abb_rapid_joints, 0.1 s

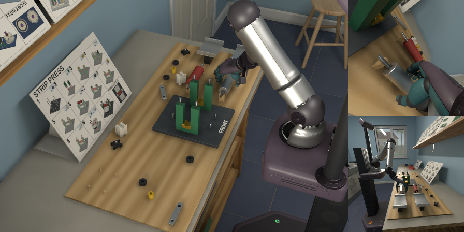R joints 15 46 -44 117 -63 -44 28, 401 -342 40, 0 -34 -94, 100 0 0, 58, tips 15 10 124, 21 84 126, 4 83 125, -13 84 122, -27 86 109. Torso joints 655. Base. Camera 15 1202 1237, 28 -70 -66, -93 -38 0
MoveAbsJ [15.2,46.0,-43.9,117.1,-62.9,-43.5,27.9], vmax, fine, tool0;
g_MoveTo 58.0;
Set_thumb [15.1,10.5,124.3];
Set_index [20.7,83.5,125.7];
Set_middle [3.9,83.5,125.1];
Set_ring [-12.7,83.7,121.8];
Set_little [-27.4,85.6,109.1];
Set_torso [654.5];
Set_base [0.0,0.0,0.0];

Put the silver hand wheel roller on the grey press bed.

g_MoveTo 45.4;
Set_thumb [15.1,19.5,124.3];
Set_index [20.7,75.5,125.7];
Set_middle [3.9,74.5,125.1];
Set_ring [-12.7,74.7,121.8];
Set_little [-27.4,76.6,109.1];
